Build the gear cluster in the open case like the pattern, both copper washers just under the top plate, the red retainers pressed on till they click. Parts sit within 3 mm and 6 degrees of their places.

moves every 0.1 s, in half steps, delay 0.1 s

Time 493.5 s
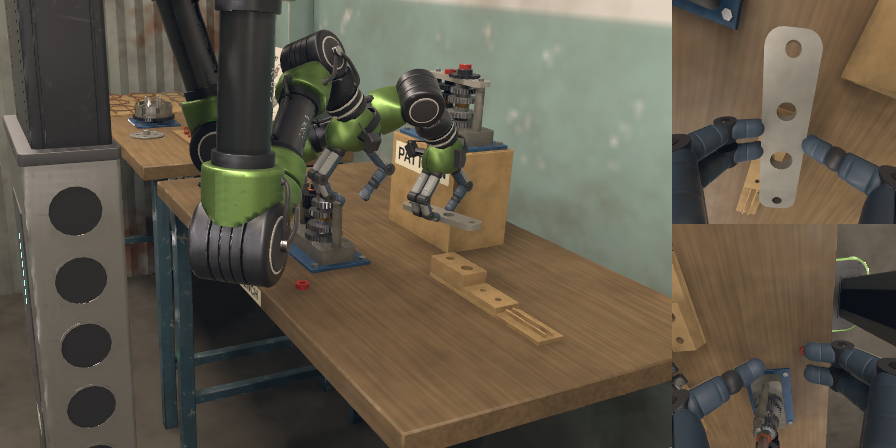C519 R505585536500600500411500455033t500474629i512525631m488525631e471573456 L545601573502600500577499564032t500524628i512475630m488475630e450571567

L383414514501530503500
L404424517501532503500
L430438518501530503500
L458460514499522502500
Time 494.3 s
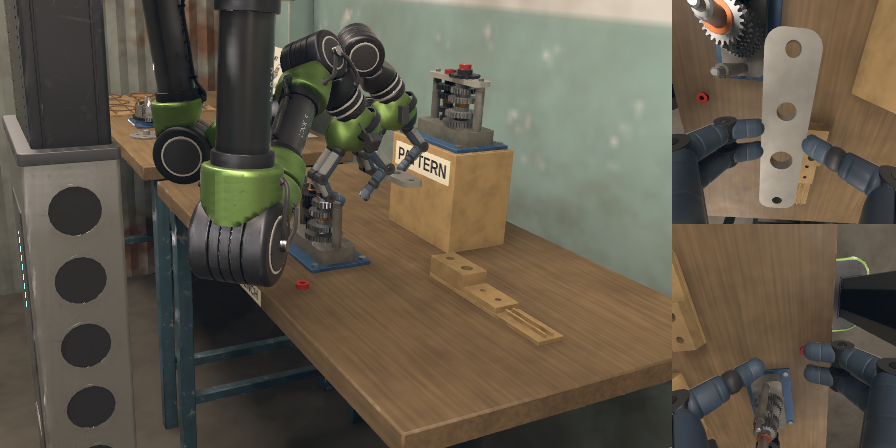C519 R505585536500600500411500455033t500474629i512525631m488525631e471573457 L523585577500600499589500545032t500524628i512475630m488475630e434574569

hold
hold
L498500499
hold
Lt500486494i500513494
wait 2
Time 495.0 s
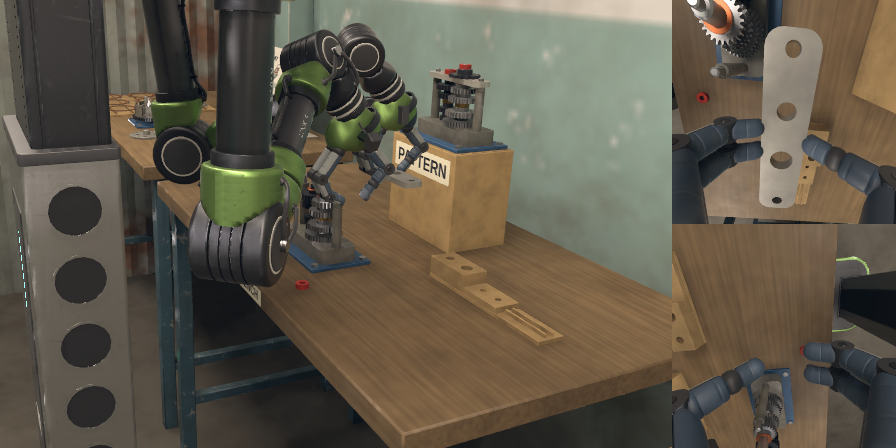C519 R505585536500600500411500455033t500474629i512525631m488525631e471573456 L523585577500600499589500545032t500524628i512475630m488475630e434574569

B499503500
B495513500
B490528500
B486541500
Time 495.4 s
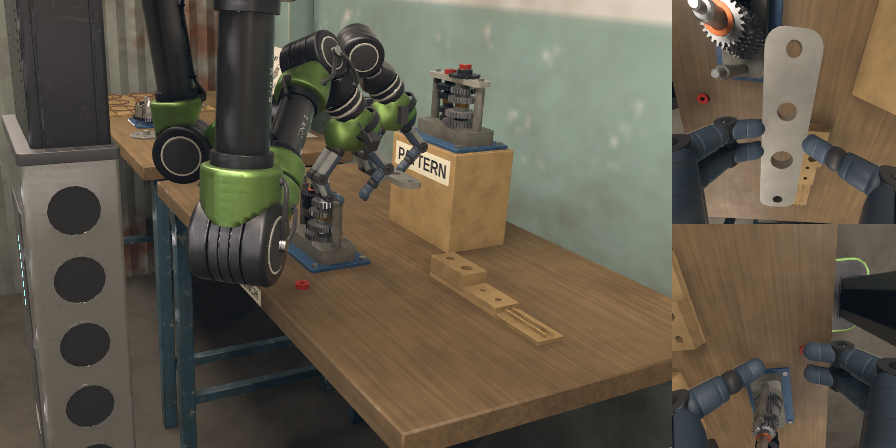C519 R504585537500600501411500455033t500474629i512525631m488525631e469573458 L523585578500600500589500545032t500525628i512476629m488476630e432574570

B484549500
B483550500
B485544500
B489533500
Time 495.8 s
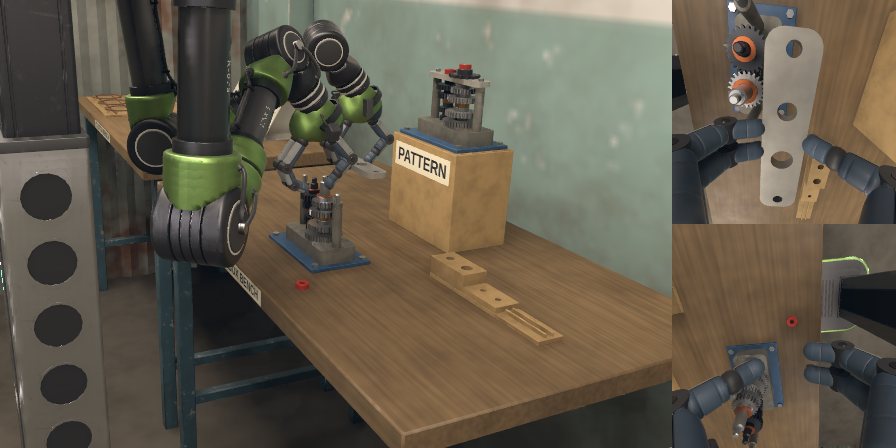C519 R488585553501600500411501455033t500474629i512525631m488525631e455573473 L506585594501600499589500545032t500525628i512476629m488476630e417574585

B495517500
hold
hold
hold
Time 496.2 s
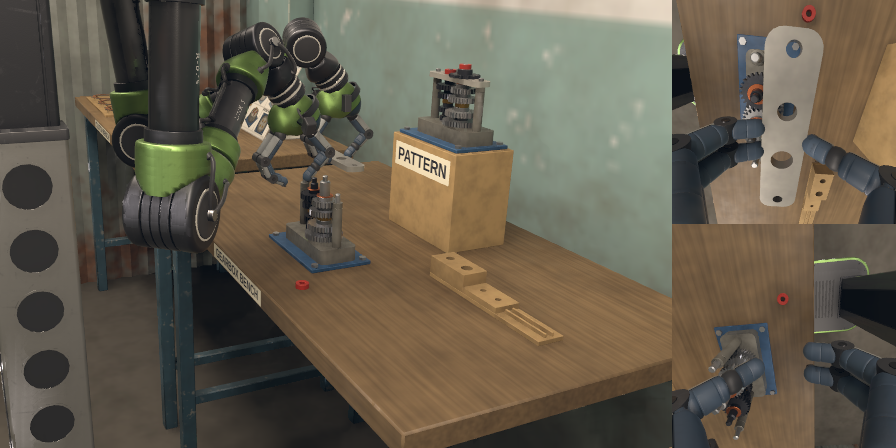C519 R482585560501600500411501455033t500474629i512525631m488525631e448573479 L500585600501600499589500545032t500525628i512476629m488476630e411574591

hold
L490498507
hold
hold
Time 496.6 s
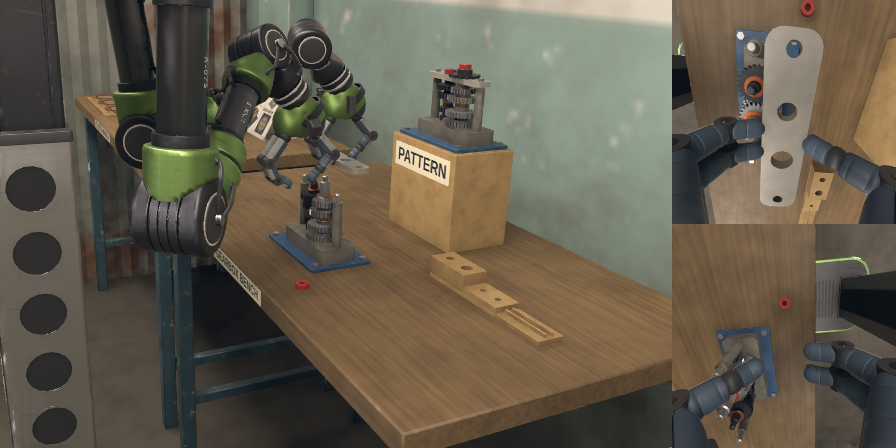C519 R482585559500600500411500455033t500474629i512525631m488525631e448573479 L501585600500600499589500545032t500525628i512476629m488476630e411574591

hold
hold
hold
hold
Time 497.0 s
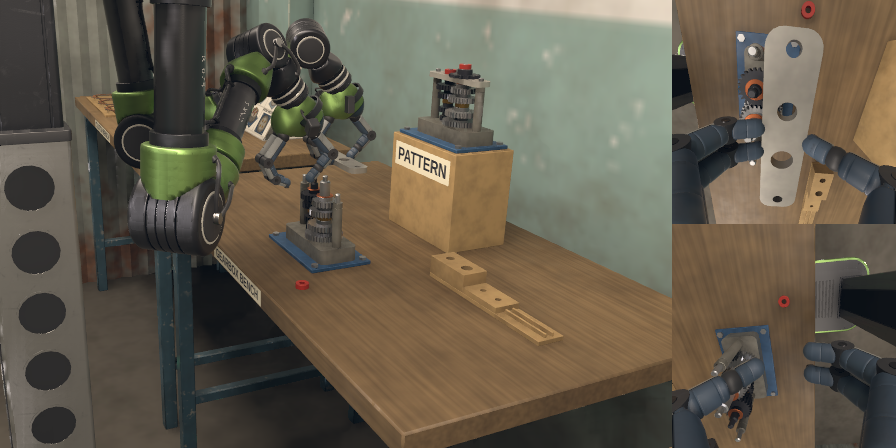C519 R483585559500600500411500455033t500474629i512525631m488525631e448573479 L501585600500600500589500545032t500525628i512476629m488476630e411574591

hold
R500524496t500501500
R503552488t500502499i500498499m500498499
R508588477t500503500i500497500m500497500
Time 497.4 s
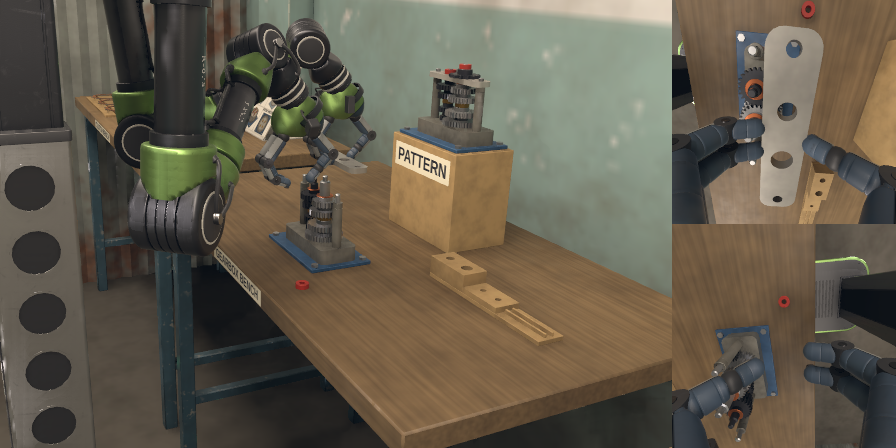C519 R483587559500600500411500455033t500475629i512525631m488525631e447573477 L501585600500600499589500545032t500525628i512476629m488476630e411574591

R511612472t500502500i500498500m500498500
R511628467i500498500m500498500
R511630467t500502500
R508616473t500500501i500500501m500499500
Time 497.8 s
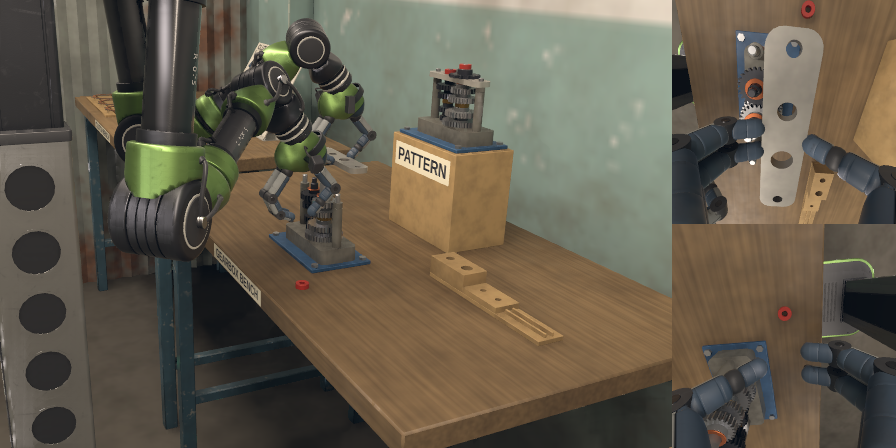C519 R484602555500600500411500455028t500477629i512523630m488522631e444571469 L501585600500600499589500545032t500525628i512476629m488476630e411574591

R506594477i500499500
R502558486
R502528492
Rt500500499
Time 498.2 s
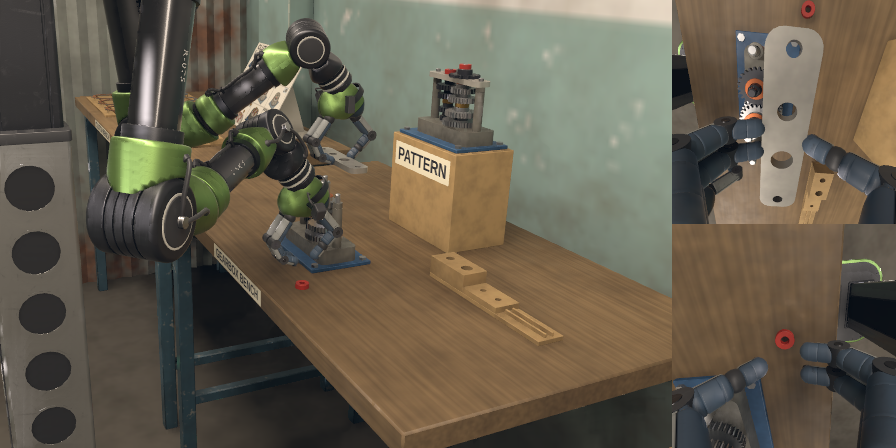C519 R486618551500600500411500455028t500477630i512522631m488522630e441569463 L501585600500600499589500545032t500525628i512476629m488476630e411574591

hold
R498500499
hold
R498502499 L489500495
R498506499 L471506487501500498500
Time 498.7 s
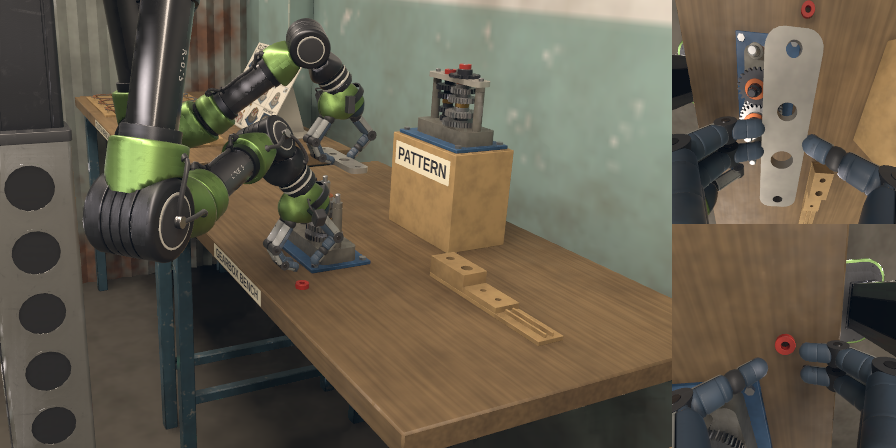C519 R486620551500600500411500455027t500477629i512522630m488521630e440569462 L501585600500600500589500545032t500525628i512476629m488476630e411574591

R498512499 L456512480
R496516498 L449520476499500497500
R496520498 L456528480499500497500
R498522499 L469536486
